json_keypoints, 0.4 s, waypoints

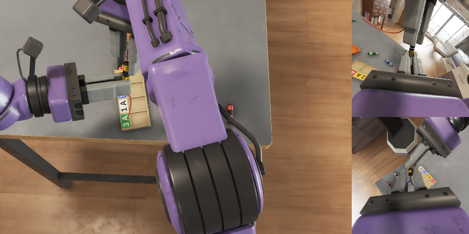R 521 -124 209, -39 17 -90, 51 86 -6, 19. L 503 -110 169, 12 -98 -15, -92 -17 36, 11. Camera 200 -170 769, 36 -4 -93, -11 -99 0
{"right": {"points": [568.4, -144.2, 317.6, 511.1, -140.8, 210.4, 531.3, -107.1, 207.9]}, "left": {"points": [488.4, 7.5, 186.7, 488.6, -112.9, 174.6, 516.9, -107.8, 163.5]}}

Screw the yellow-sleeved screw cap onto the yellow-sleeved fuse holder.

{"right": {"points": [567.7, -144.4, 317.3, 528.4, -141.3, 202.2, 512.5, -107.8, 215.3]}, "left": {"points": [488.3, 7.1, 186.7, 493.5, -112.4, 172.7, 511.9, -109.1, 165.4]}}
